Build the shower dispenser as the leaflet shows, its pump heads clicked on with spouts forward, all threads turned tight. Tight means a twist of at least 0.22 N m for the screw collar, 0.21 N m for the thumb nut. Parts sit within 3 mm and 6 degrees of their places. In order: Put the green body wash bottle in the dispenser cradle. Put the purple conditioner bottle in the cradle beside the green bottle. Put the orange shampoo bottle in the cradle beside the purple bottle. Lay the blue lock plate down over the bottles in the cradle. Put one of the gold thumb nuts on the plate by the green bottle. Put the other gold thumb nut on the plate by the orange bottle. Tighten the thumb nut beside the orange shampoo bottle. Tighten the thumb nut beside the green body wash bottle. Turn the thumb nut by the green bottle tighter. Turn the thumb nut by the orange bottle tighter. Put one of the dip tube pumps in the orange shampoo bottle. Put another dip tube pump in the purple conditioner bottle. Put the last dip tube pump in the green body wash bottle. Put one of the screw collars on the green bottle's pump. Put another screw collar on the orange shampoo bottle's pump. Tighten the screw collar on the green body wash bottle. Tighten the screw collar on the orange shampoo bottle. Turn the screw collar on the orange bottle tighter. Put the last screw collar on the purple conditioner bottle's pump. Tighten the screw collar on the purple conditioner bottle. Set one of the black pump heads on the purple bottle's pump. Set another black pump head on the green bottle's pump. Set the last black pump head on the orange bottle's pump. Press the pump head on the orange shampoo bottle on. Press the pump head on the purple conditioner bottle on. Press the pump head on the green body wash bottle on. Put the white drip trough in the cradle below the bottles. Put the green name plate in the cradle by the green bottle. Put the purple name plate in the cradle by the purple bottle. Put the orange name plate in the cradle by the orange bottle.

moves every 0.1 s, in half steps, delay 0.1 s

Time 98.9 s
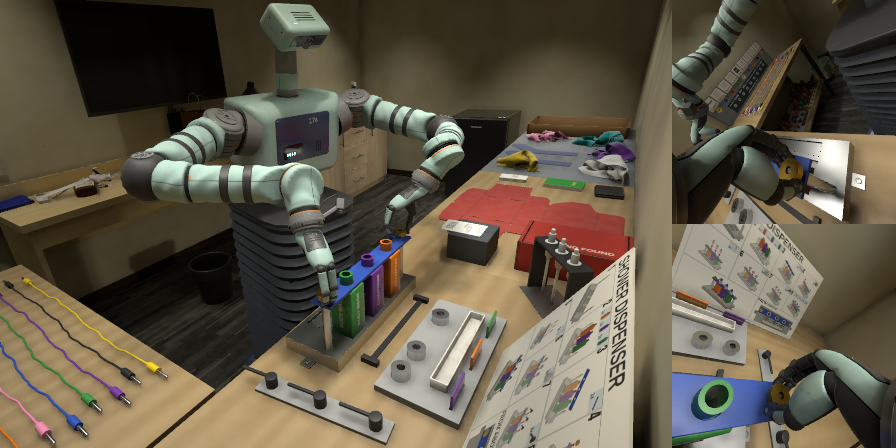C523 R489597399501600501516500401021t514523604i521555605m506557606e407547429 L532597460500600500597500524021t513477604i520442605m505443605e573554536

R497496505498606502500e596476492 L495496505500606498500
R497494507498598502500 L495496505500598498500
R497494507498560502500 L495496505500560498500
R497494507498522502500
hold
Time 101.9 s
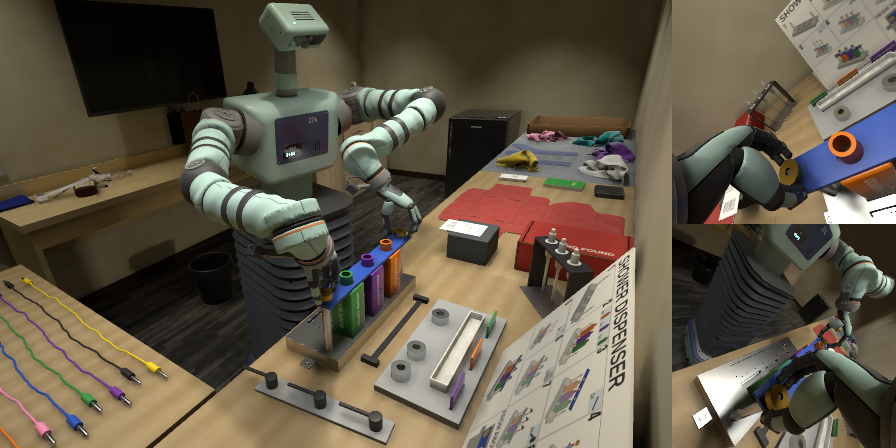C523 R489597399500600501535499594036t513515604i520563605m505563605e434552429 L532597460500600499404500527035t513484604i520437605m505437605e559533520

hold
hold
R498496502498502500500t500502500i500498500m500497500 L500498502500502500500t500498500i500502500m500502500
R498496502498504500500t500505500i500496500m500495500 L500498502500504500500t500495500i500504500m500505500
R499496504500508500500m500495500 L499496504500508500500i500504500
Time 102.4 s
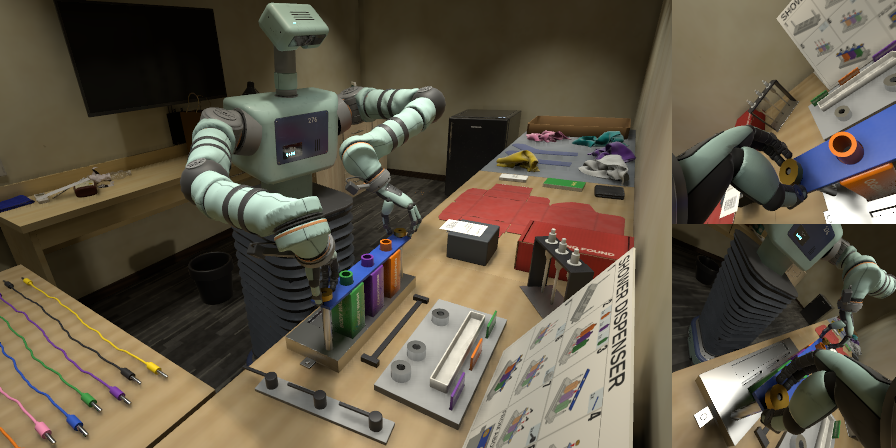C523 R489597399499600500535501594032t513517604i520562605m505561605e434551429 L532597460500600499404500527032t513483604i520438605m505439605e558533520

R499496506500512500500t500504500i500496500m500495500 L499496504500510500500t500496500i500504500m500505500
R499496504500520500500t500501500i500496500m500495500 L501498504500520500500t500497500i500504500m500505500
R499496504500536500500t500499500m500495500 L501498504500536500500t500497500i500504500m500499500
R501498504500564500500i500496500m500499500 L500498502500564500500t500498500i499500500m500501500
R498498502500590500500m500501500e406504499 L498498502500590500500t500490498i499504499m500504498
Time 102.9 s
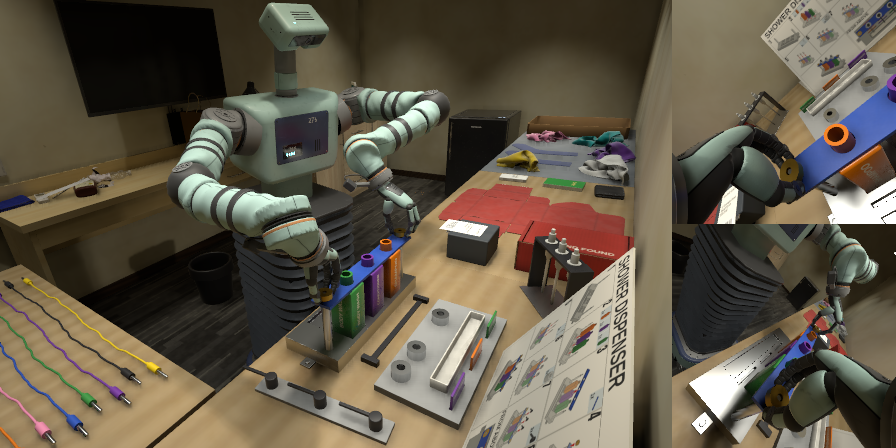C523 R489597400499600500557501582026t513518605i520557605m505556606e428552429 L532597461500600500413500549025t513479604i521442605m505442605e562536523

R498496502500604498500i500496500 L499498504500602500500t501483495i499507498m500509497
R498496502498606498500t500508499i500498500m500494498 L501498504500606500500t501482494i499509497m500511496
R498494502498604498500t501515497i499495499m500490497 L501498504498606500500t500482494i499510498m500512496
R498496500500604498500t502521494i498492497m499487495 L501496504498604502500
R498496500500606498500t502517495 L500496502500604502500
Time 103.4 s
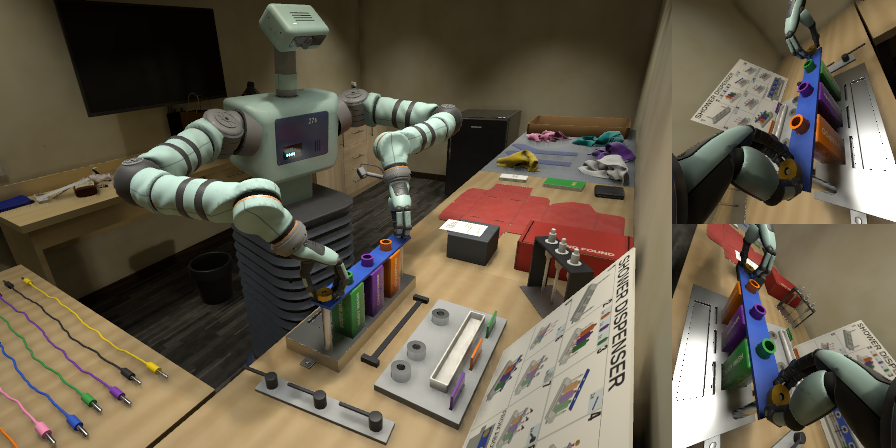C523 R489597400498600500600502499022t513522604i520555605m506557606e403550430 L531597461500600500492500600021t514476604i520443605m506442605e576548540

R496496503500606498500t501518495i499490497m499486495 L500498502500604500500m499512496
R496496503500604498500i499490497 L500498502500604500500
R496496503498604498500m500485495 L500496502500604502500
R496496503498606498500t500516495i498489497 L500496502500604502500
R496496503498608500500 L498496502500606502500
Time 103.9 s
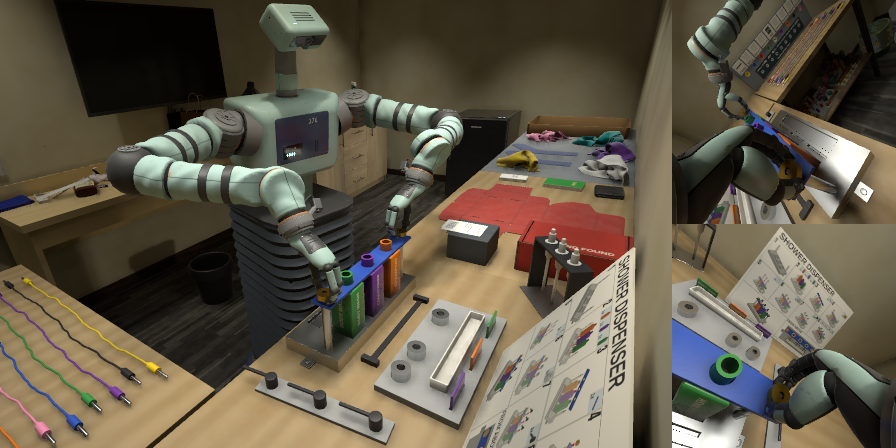C523 R489597400500600501554501416020t514524604i521556605m506558606e401544431 L532597461501600500580499561021t515476604i521444605m505443605e577551543

R496496503498606500500 L496496503500606502500
R496496503498604500500 L496496503500604500500
R494496503498606502500 L496496503500606500500
R495496505498598502500 L496496503502598500500t498483494
R497494505498560502500 L494496503502560498500
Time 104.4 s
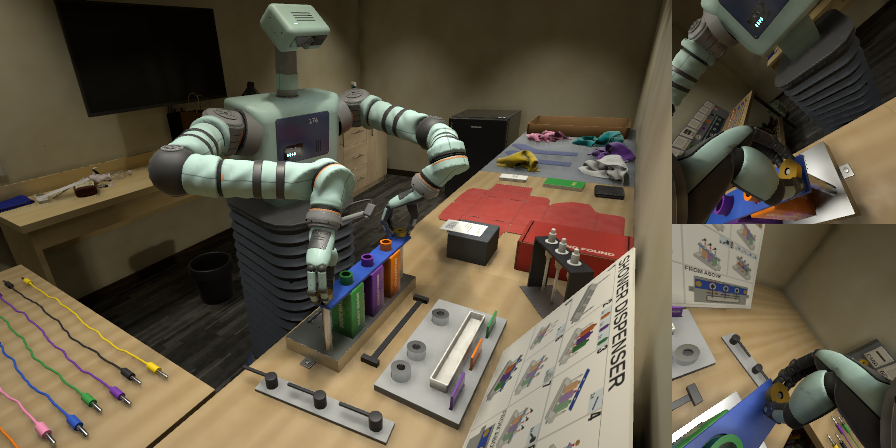C523 R489597399501600500458500409020t515523604i521555605m506557606e422544427 L532597460499600499594501466020t515477604i520444605m505443605e562552524

R495494507498522502500 L494496503500522498500
R495494507
Rt497518494i498490497
R497496507500498500500t497513496i498492498m499490496 Lt497487496i499506498m500508497
R497496507500494500500t499505499i499497499m500496499 L495496505500494500500t499495499i500502499m500503499
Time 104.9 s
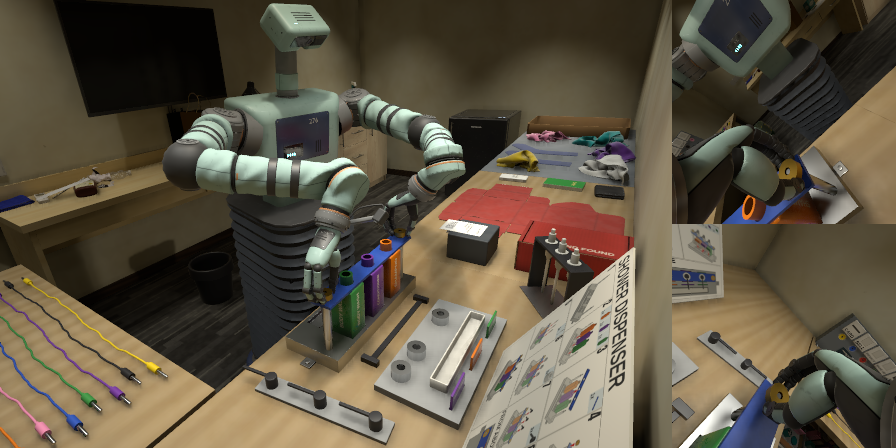C523 R489597399500600499443499418021t515523604i521555605m506556606e429541428 L532597460499600499586500449021t515477604i520444605m505443605e556550519

R495496507500484500500t500499500i500501500m500501500 L495496505500482500500t500501500i500499500m500499500
R497496507502452502500t500499500i500501500m500501500 L496496503502450500500t500501500i500498500m500498500e526524528
R497496505502418502500t499498500i500501500m500502500 L496496503502418500500t500501500i500498500m500498500
R496496503500404500500t499498500i500501500m500502500e421518505 L499496504500406500500t500501500i500497500m500498500
R499496504498402500500t499494500i500505499m500506499 L501496504500402500500t501503500i500495500m500495500
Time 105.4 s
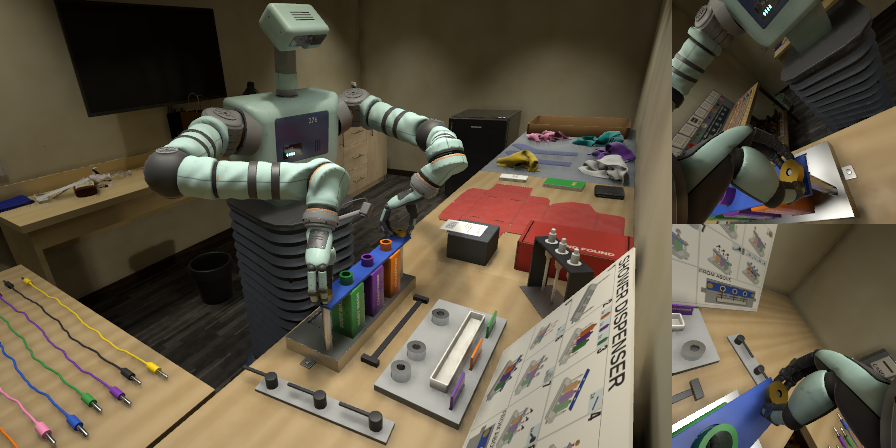C523 R488597399500600500493500400027t516520604i521559606m506559607e415545428 L531597460501600500600499502028t513482605i521442605m505441605e566556530

R501496504500402500500t498495500i499505499 L501498504500402502500t500503500
R500496502500402500500t498496500i499504499m499503499 L501498504498402502500i499497500
R500496500500402500500t498499500i499501500 L501498504498404502500
R500496500500402500500 L499498504498404500500t499501500
R498496500502402498500t499500500m500499500 L498496502500404500500t499500500
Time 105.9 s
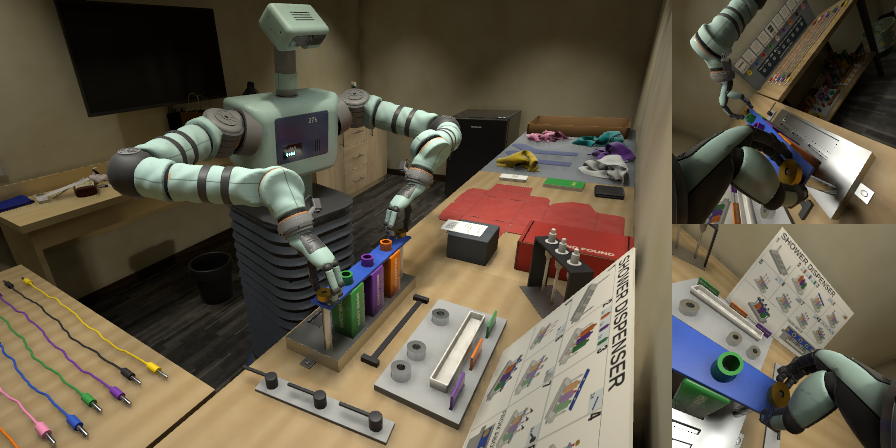C523 R489597400499600500570501428036t514516604i520564605m505564606e401545431 L532597461500600500565500576035t514484605i520437605m505437605e576556543

R498496500502404498500 L500496502500404502500
R500496500500404498500 L500498500498404500500m501500500
R502496500500402500500 L500498500498402500500
R500498502500402500500 L500496502500402500500
R501496504500402500500 L500496502500402500500
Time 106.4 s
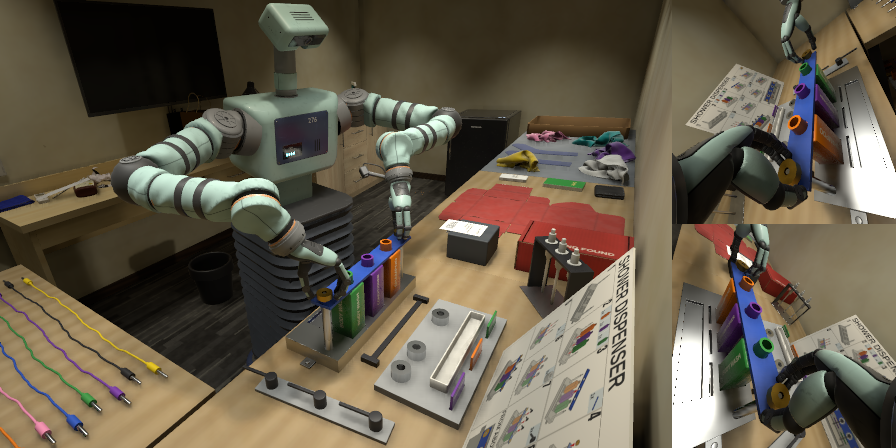C523 R488597399499600500599501513035t513516604i520563605m505563606e402549431 L531597461500600500479500598035t513484605i520437605m506437605e577550542

R501496504500402500500 L500496502500402500500
R501496504500404500500 L500496502500404498500
R501496504500404500500 L500496502502402498500e438442428
R501494504498410502500 L500496502502408500500
R501494504498444502500 L501494504500444498500
